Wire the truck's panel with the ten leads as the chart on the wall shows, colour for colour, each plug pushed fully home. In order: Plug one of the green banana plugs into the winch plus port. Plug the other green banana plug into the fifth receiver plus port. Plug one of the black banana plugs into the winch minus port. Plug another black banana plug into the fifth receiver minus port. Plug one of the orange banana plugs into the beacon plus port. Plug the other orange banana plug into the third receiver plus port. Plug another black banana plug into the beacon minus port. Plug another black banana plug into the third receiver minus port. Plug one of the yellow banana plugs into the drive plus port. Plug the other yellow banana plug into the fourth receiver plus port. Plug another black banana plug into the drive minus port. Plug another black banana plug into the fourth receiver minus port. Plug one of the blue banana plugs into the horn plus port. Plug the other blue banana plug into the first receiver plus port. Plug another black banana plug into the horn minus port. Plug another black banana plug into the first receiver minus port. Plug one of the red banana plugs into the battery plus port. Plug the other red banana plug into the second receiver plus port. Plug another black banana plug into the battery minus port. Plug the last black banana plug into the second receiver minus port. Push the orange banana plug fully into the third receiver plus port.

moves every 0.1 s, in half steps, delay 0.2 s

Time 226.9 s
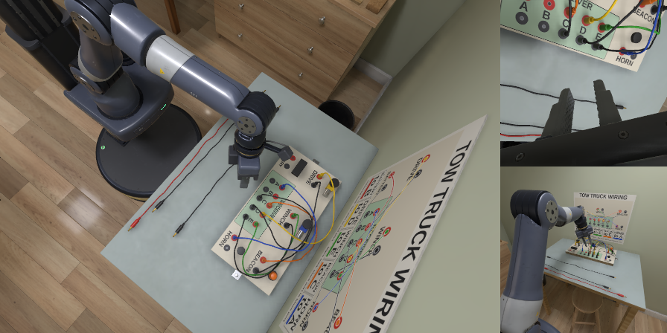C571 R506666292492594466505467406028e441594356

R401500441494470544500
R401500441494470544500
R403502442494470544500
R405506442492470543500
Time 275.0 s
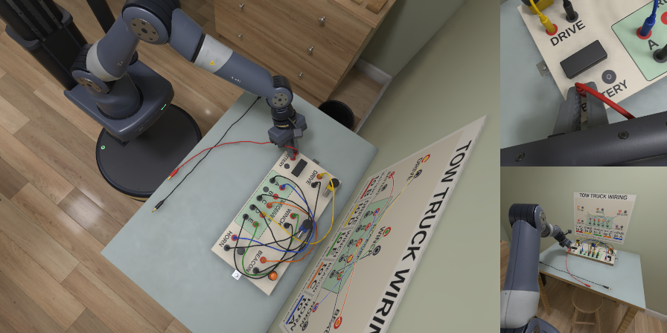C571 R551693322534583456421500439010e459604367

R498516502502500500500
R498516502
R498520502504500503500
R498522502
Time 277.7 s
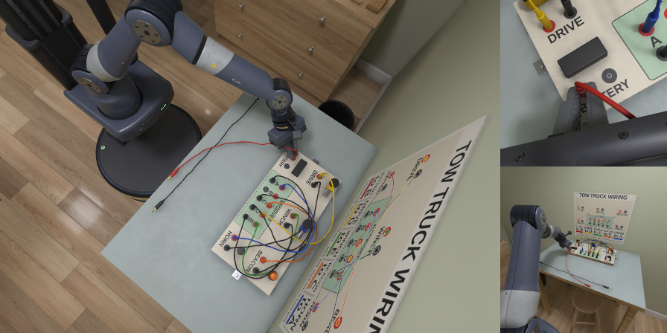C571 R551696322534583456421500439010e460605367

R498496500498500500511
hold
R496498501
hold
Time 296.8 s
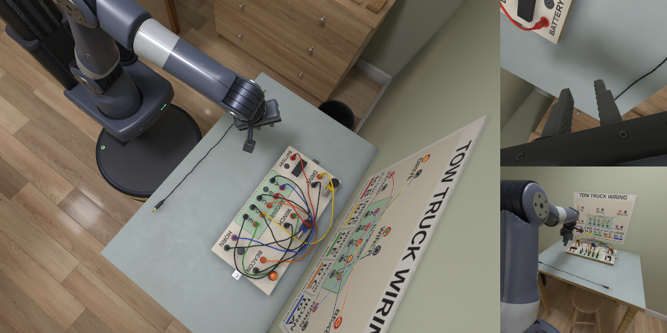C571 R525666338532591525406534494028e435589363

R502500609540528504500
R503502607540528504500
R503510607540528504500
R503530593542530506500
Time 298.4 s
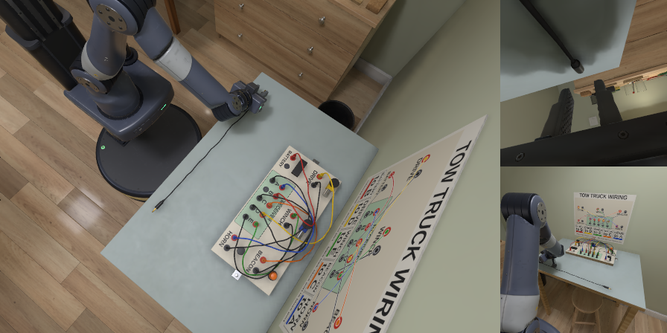C571 R527696385552557564422500563028e448596365

R498516500
R498524500
R498526500
R498522500
R498516500
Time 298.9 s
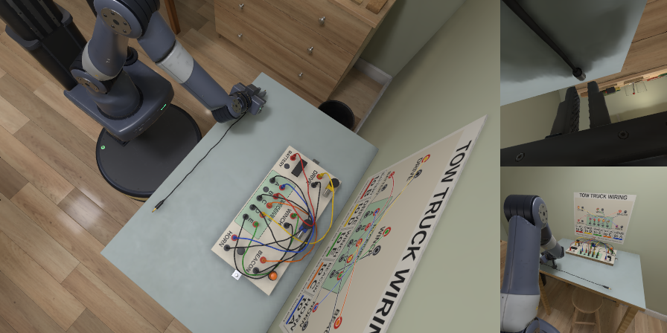C571 R527699385552556564422500563013e450597364

hold
R498502500
R498500500500498500487
hold
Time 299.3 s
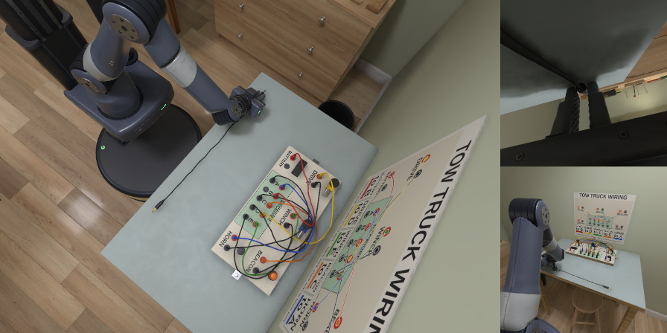C571 R527703385552556564422500563013e453599363

R498500500500500500500
hold
hold
hold
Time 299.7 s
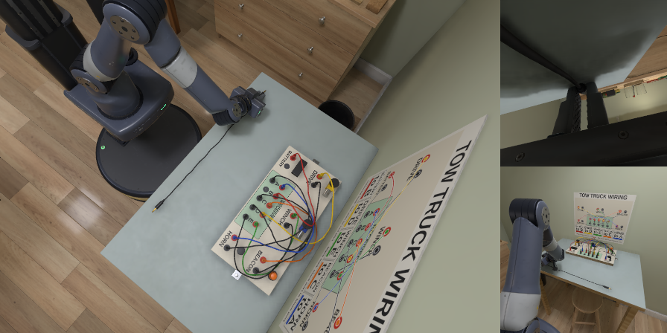C571 R527703385552556565422500563010e453599363

R498480502
R501462508496498499500
R510454530486490500500
R521454552474482500500
R526454546464476501500
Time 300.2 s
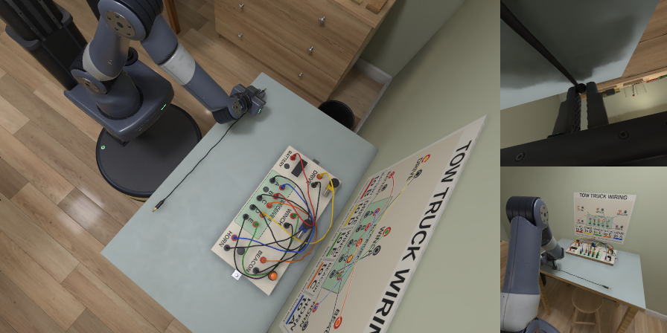C571 R527699386552557564422501562010e450597364

R525456520458474500500
R519452468458474498500
R511452425460476498500
R505462408460476500500
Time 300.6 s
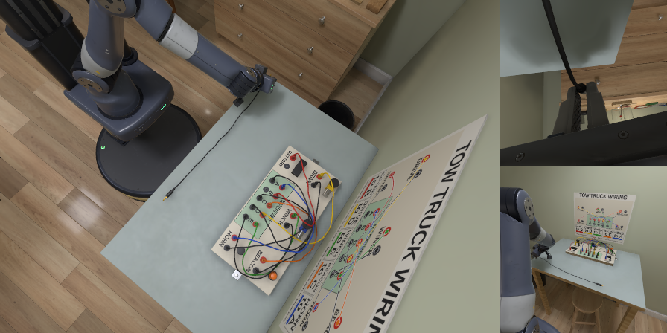C571 R533690394541572555413514546010e445592374

R505478412455474502500
R504490416453472501500
R504496420453470501500
R503500422454470499500
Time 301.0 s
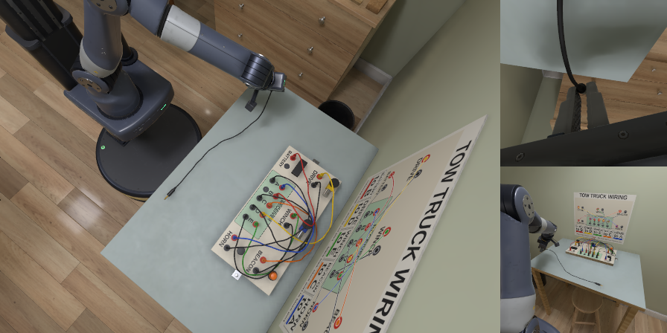C571 R535682377533587537406526523010e443591372

R505500424454470499500
R505500424453472501500
R503502424453472501500
R503502424452470499500
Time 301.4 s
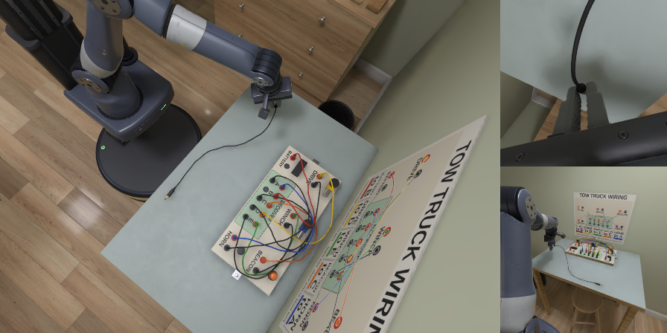C571 R536681359527596512404528492010e445592371

R503502426452470499500
R503504424451472501500
R503510422455472502500
R504524416458474500500
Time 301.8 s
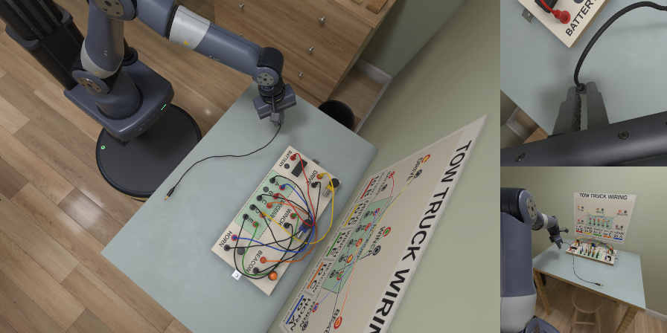C571 R538681343528595483409520462010e446593371

R506534416464478499500
R513538427474484500500
R521536440486490500500
R526524461
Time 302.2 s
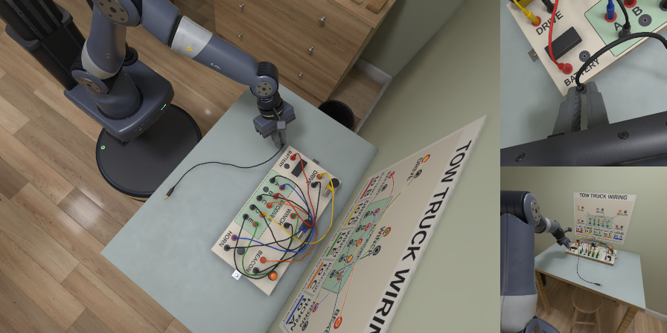C571 R539685325533586460418505443010e448595369

R522512475
R512502490
R503500496
R498498500498500500500
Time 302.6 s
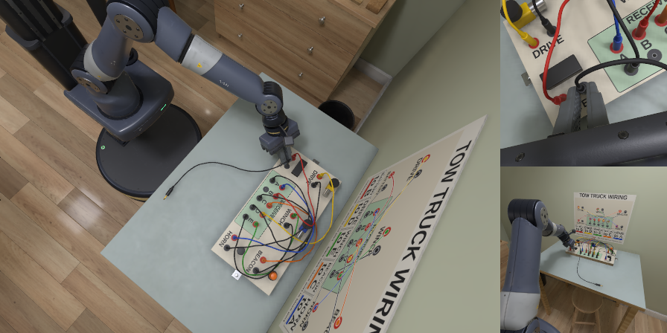C571 R545690315534583457421501439010e454600364

hold
hold
hold
hold
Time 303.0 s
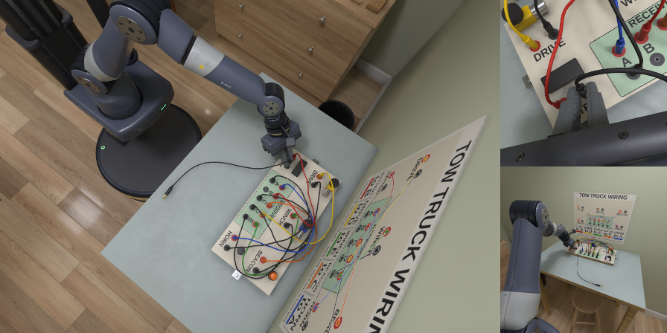C571 R545690315534583456421500439010e455601364

hold
hold
hold
hold
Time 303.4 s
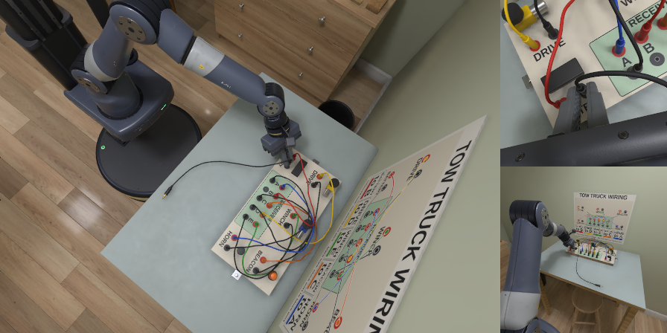C571 R545690315534583456421500439010e455601364

hold
hold
hold
hold
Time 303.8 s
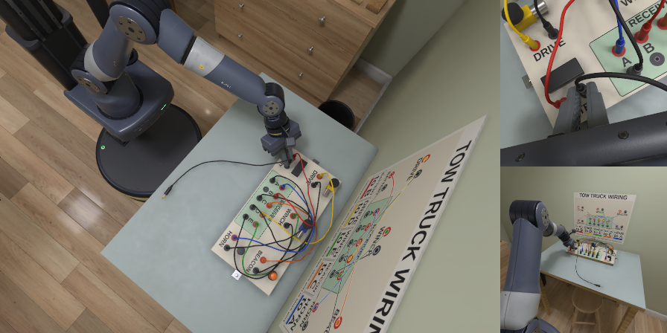C571 R545691315534583456421500439010e455601364

hold
hold
hold
hold
